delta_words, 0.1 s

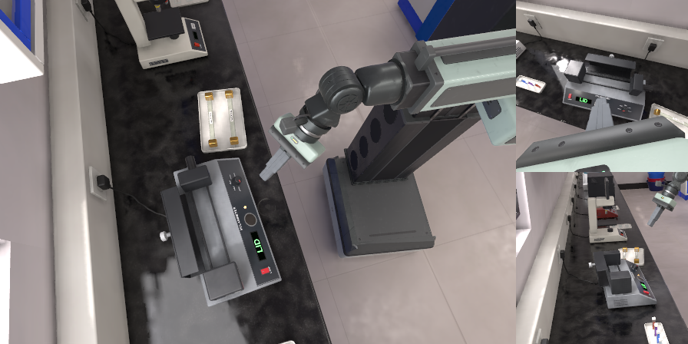R 21 669 259, -50 80 -32, -67 -14 73, 0. Camera 1855, 0 93 37, 100 0 0

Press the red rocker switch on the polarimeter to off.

R left 2 up 13 near 52 tipnear 5 cw 6 tipleft 3
